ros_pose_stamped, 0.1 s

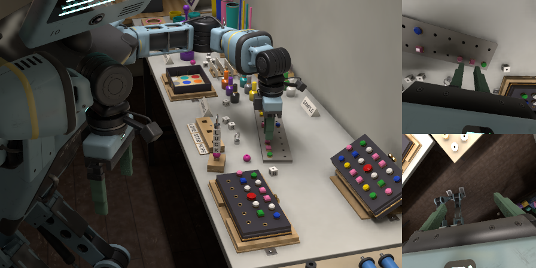R 332 -314 260, 0 0 -100, 0 -100 0, 110. L 535 289 65, 0 0 -100, 26 -97 0, 23. Base. Camera 670 -1060 827, -20 84 -50, 97 24 0
right_pose: {position: {x: 0.3318, y: -0.3143, z: 0.2599}, orientation: {x: -1.000, y: 0.000, z: 0.000, w: 0.000}}
right_gripper: {position: 0.1100}
left_pose: {position: {x: 0.5345, y: 0.2895, z: 0.0646}, orientation: {x: 0.992, y: 0.129, z: 0.000, w: 0.001}}
left_gripper: {position: 0.0234}
base: {forward: 0.0000, left: 0.0000, turn_left: 0.000}

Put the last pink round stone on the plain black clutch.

right_pose: {position: {x: 0.3319, y: -0.3144, z: 0.2599}, orientation: {x: -1.000, y: 0.000, z: 0.000, w: 0.000}}
left_pose: {position: {x: 0.5329, y: 0.3111, z: 0.0543}, orientation: {x: 0.993, y: 0.118, z: 0.000, w: 0.000}}
base: {forward: 0.0000, left: 0.0002, turn_left: 0.000}
